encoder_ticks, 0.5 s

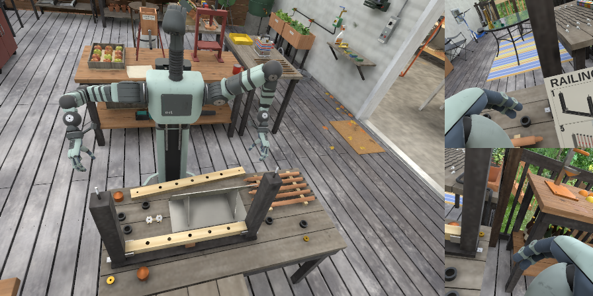R joints 122 134 77 137 68 3 -53, 305 -398 958, 19 45 -87, 91 -41 -1, 61, tips 13 2 105, 20 76 106, 5 76 105, -8 34 55. L joints 153 38 -75 137 -63 3 -43, 302 402 957, 21 -45 -87, -90 -43 0, 73, tips 13 3 105, 20 -83 105, 5 -83 106, -8 -34 55. Torso joints 746. Base. Camera 1113 -93 1814, -69 26 -68, 22 97 15
3441,3575,2921,3604,2821,2086,1443,61,13,2,105,20,76,106,5,76,105,-8,34,55,3786,2479,1198,3607,1328,2085,1560,73,13,3,105,20,-83,105,5,-83,106,-8,-34,55,746,0,0,2048

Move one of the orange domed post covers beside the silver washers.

3442,3575,2920,3604,2820,2087,1444,61,13,2,105,20,76,106,5,76,105,-8,34,55,3785,2479,1200,3606,1329,2086,1562,73,13,3,105,20,-83,105,5,-82,106,-8,-34,55,746,15,5,2077
